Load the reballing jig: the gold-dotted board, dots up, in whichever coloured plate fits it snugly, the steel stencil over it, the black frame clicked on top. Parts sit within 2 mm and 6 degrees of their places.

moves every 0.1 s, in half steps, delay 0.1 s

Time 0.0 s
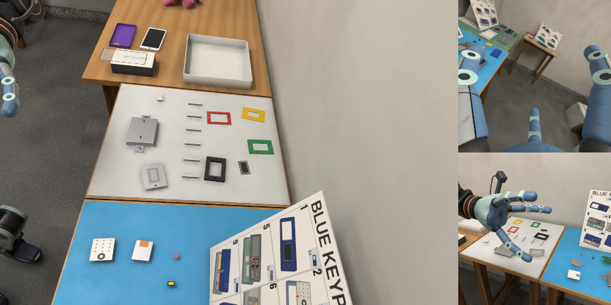C551 R412584325504508400400501496142t500418647i571541647m429541647e366510360

hold
B503502500
B510506500
B521513500
B531519500
B540524500
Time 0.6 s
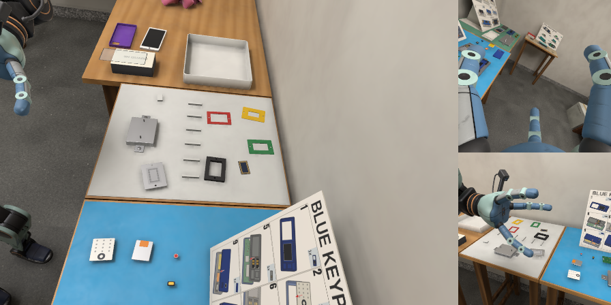C551 R421584327504508400400501496142t500418647i571541647m429541647e375510362

B546529500
B551532500
B555534500
B555534500
B554534500
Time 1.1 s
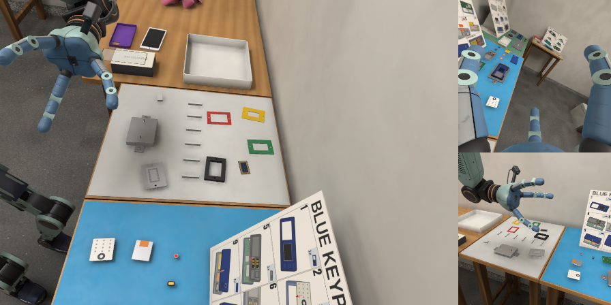C551 R453584337504508400400501496142t500418647i571541647m429541647e406510371

B551532500
B546528501
B540524501
B531519500
B522514500
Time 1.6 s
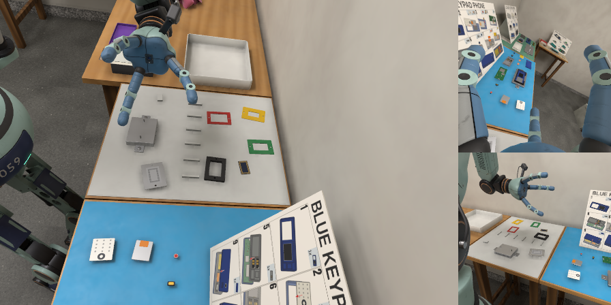C551 R480584344504508400400501496142t500418647i571541647m429541647e433510379

B511507500
hold
hold
hold
hold
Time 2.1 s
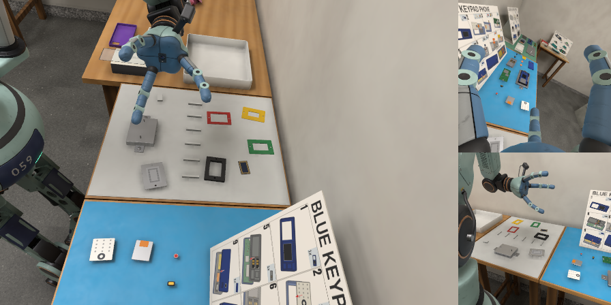C551 R482584345504508400400501496142t500418647i571541647m429541647e436510379

hold
hold
hold
hold
hold
hold
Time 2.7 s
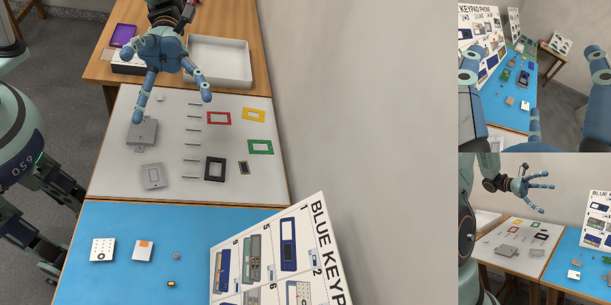C551 R482584345504508400400501496142t500418647i571541647m429541647e436510379

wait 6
R512510508509504492500t500512500i490494500m510494500
R524520517519510486500
R538532527528516478500t500511500i491495500m509495500
R547540531535520472500t500507499i491495499m509495499
R552544534538522469500t500506500i491495500m509495500
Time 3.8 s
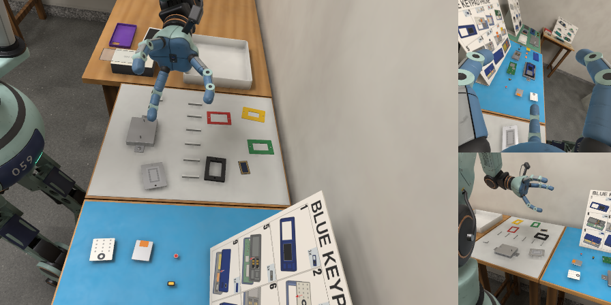C551 R488590350497523403401514506123t500431647i560535647m440535647e439513380

R555546535540524467500t500505500i491495500m509495500
R555548537540524469500t500506500i490494500m510494500
R555550537540524469500t500507500i490494500m510494500
R557550537540526469500t500508500i490494500m510494500
R557550537541528471500t500508500i490494499m510494499
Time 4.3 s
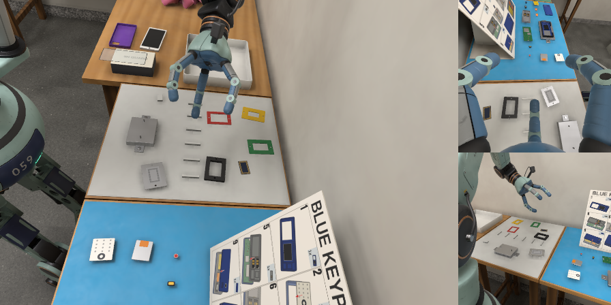C551 R503604360488558420413533537094t500440647i546526647m454526647e446520380

R557552537539528471500t500508500i490494495m510494495
R559554539539530471500t500508500i490494491m510494491
R560556541539532473500t500508500i488494487m511494487
R560558541539532473500t500511495i490495490m510494490
R562558540537534474500t500512491i490495494m510495494
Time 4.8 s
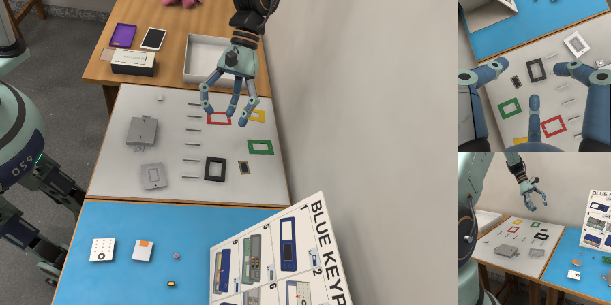C551 R519619372487585449439533572061t500453647i529517636m470517636e454529378

R562560542538536476500t500512489i496497498m503498498
R562560542538536478500t500513490i495497499m505497499
R562562542538536478500t500510494m503498500
R564564542537538480500t500507497
R560564541534538485500t500505499
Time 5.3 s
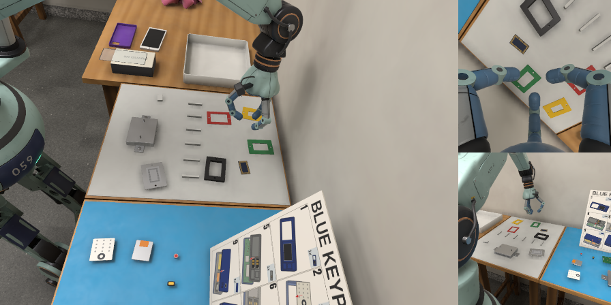C551 R537635385495599484473514595036t500472633i521512632m478512633e463542375

R543564528525526491500t500495503i497498499m503498499
R522564516515514495500t500500499i490494495m510494494
R508552507505506497500t500502499i500500501m500501500
R500534502t500505498m498502501
R500518500i506503503
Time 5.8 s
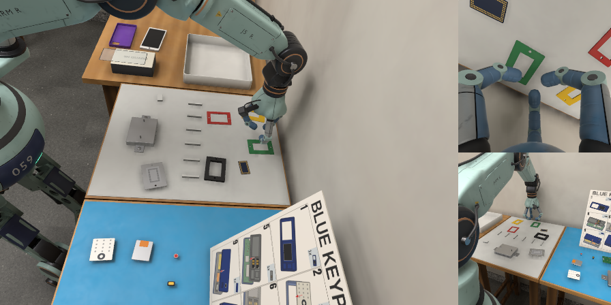C551 R545651391500600499491501600026t500474633i516510631m484510630e467553375

R500506500502500500500
hold
hold
hold
hold
R505512503
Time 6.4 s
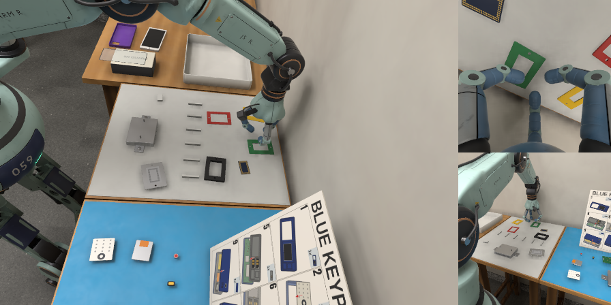C551 R545652391500600500491500600032t500476632i521512633m480512632e467554374

R508524507
R508530507
R507526505
R505522503
R500518500
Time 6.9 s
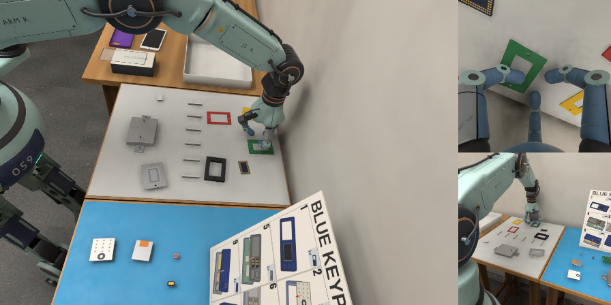C551 R547658392500600500491500600032t500476632i521512633m480512632e469560375

R500508500
hold
R500502500498500500500
Rm499500500
hold
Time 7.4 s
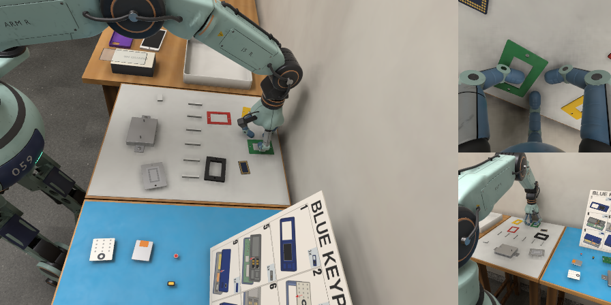C551 R547659392500600500491500600031t500476632i521512632m480512632e469561376

Rt500507500i495497500m504497500
Rt500512500i490494500m510494500
Rt500512500i490494500
Rt500499499i499499499m501499499
Rt500500498i499498498m500498498
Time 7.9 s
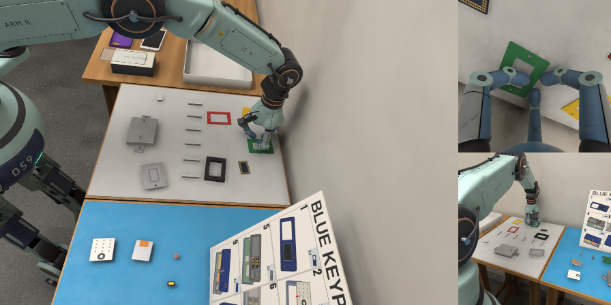C551 R547659392500600500491501600016t500484634i514509633m487509633e469561376

hold
Rt500503499i497498499m503498499
hold
hold
Rm501498499
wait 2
R500490500
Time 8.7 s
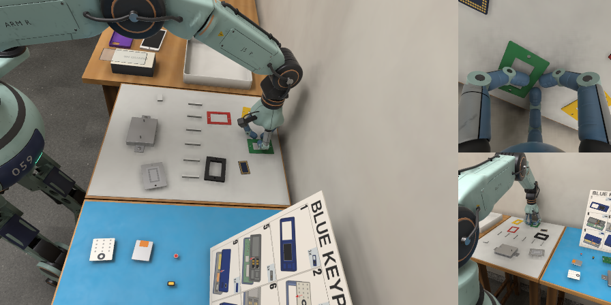C551 R547659392500600499491501600015t500483632i512508632m487508632e469561376

R500476500
R500454500
R494440499500504500500
R469444496500518502500
R442460496500534502500
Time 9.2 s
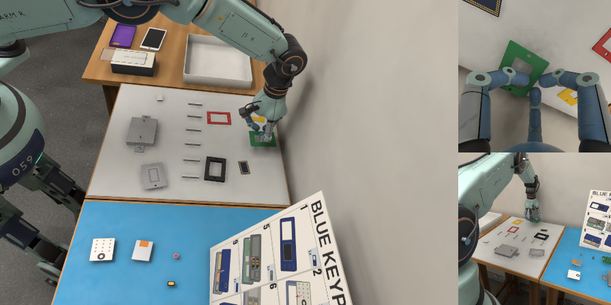C551 R544648392500600500497500600015t500483633i512508632m488508631e466551375

R425476493500546502500
R419490493498550502500
R419496493499548504500
R419498495499548504500
R419498493499550504500
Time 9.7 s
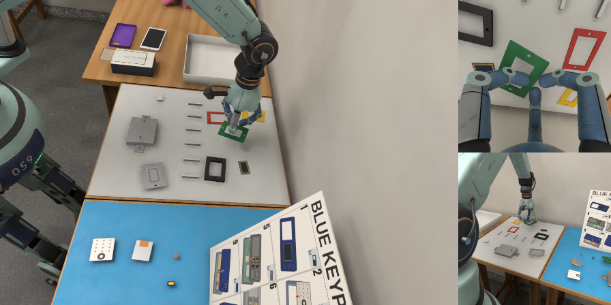C551 R522645390498600500540501591015t500483633i512508632m488508631e456530373

R419498493498550502500
R421498492498550502500
R419500493499550504500
R419500493499550504500
R419500493497548503500
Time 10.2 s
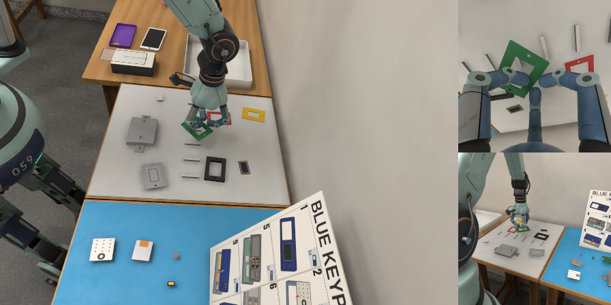C551 R500645388496600500578503563015t500483633i512508632m488508631e447518371

R419502493497548503500
R419502493498550502500
R421502492498548502500
R421502492497548505500
R431504494497542505500
